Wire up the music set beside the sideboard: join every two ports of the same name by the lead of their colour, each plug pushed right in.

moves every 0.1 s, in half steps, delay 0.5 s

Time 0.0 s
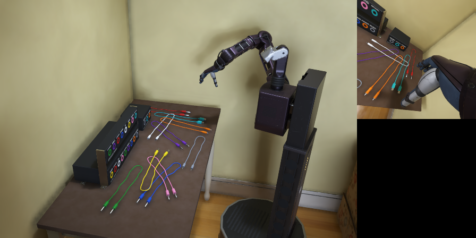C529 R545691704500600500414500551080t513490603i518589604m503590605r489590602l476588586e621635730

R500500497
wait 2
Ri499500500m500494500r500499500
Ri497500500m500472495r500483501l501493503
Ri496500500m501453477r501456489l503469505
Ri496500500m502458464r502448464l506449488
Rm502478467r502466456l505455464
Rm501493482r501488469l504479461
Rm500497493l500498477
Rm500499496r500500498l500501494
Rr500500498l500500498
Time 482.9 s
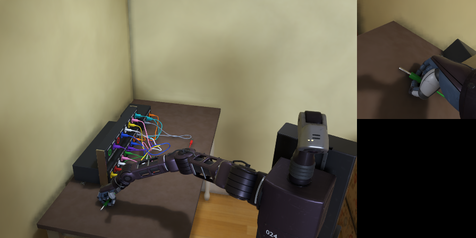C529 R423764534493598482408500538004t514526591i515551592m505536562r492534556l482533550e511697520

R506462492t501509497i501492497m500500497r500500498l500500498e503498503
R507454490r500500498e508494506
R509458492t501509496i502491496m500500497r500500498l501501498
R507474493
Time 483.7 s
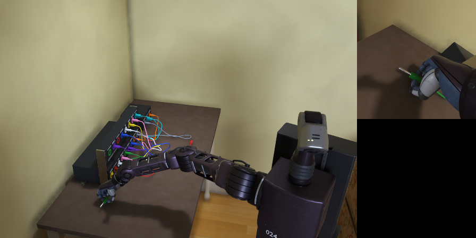C529 R422759534492598482408500538002t515528590i516549591m505536557r492534552l482533546e512694522

hold
R507474493t502514493i501487492r500501499l500501500
R514452494501504499500t503518490i502483489
R544442499501516499500t503518489m500501500
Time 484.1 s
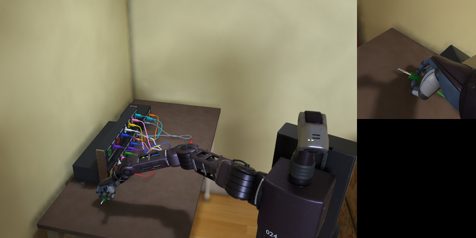C529 R422756534493598482408500538002t514528590i517548591m505536554r492534549l482533544e513693523

R574450506501528499500t503519489i503482488r499501499
R593458512500538500500
R598468513500540500500r500501499
R590474515500540500500t503518490i503483489
R581476516500540500500e562506514
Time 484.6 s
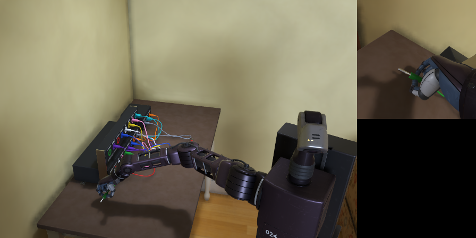C529 R423751534493598482408500539002t514528590i516548591m505537553r492534548l482534543e514690524

R565478520499542499500t504516491i503485490
R552478521499542499500t504516492i503485491
R538478527500540497500t503515492
R527478527500540497500i503486491e500480503
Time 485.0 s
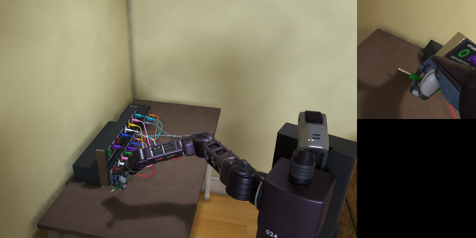C529 R438742537488598485419499558002t514528590i516548591m505538553r491535547l482535543e530684532

R514478531501540499500i503486492e487470501
R505478534501540499500t502514493e470462498
R496476535500540500500e459460496
R490476538500540500500e453464493
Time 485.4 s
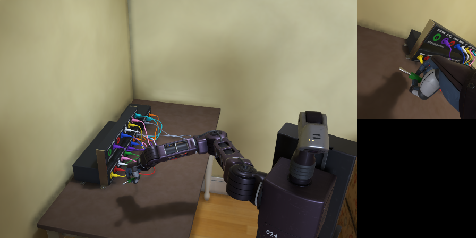C529 R452737542484598489438499579002t515528590i515548591m505538553r492536547l482535543e541684534

R486476540500542500500
R486474540500542500500e445468484
R488476537500540500500e441468483
R490476538501540499500e439470478
